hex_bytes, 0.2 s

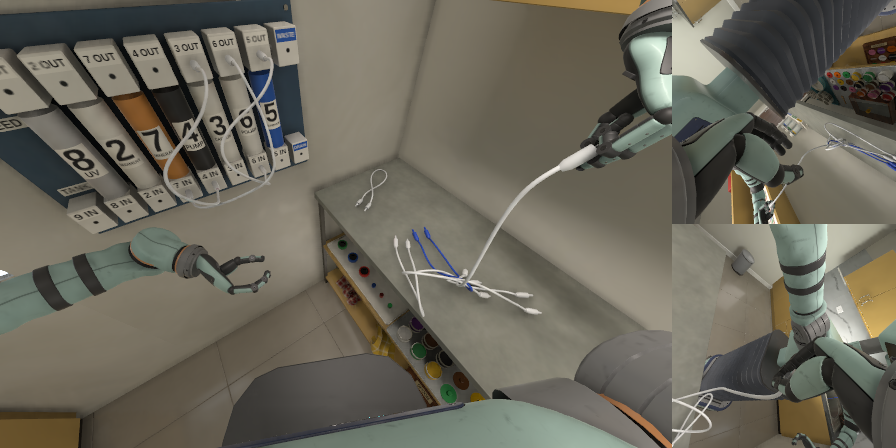R 300 155 234, -20 98 4, -17 0 -98, 0, tips 14 37 102, 14 43 104, 5 38 52. L -154 420 235, 87 15 46, -43 -20 88, 25, tips 13 -20 105, 17 -58 106, 3 -58 105. Base. Head -8 48. Camera 1490, 0 76 65, 100 0 0

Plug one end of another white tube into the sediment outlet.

72A78B70B80B7F2849FFF800800800800800800800800800800800800800800800AFB800800800800800800800800800800800800800800
